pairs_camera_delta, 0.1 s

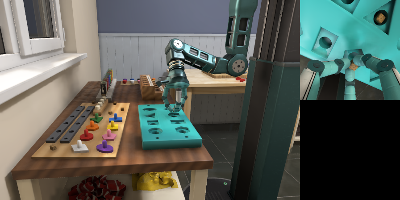R 103 35 831, -1 95 31, -9 -31 95, 9, tips 0 -8 149, 14 8 152, -12 7 151. Base. Camera 1154, 1 -95 -31

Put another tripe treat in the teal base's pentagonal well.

position x=+0 y=+7 z=+1 grip=-9 thumb thumb_x=+0 thumb_y=+1 thumb_z=-1 index index_x=-9 index_y=-6 index_z=-5 middle middle_x=+9 middle_y=-6 middle_z=-5 | base forward=+0 left=+0 turn_left=+0.0
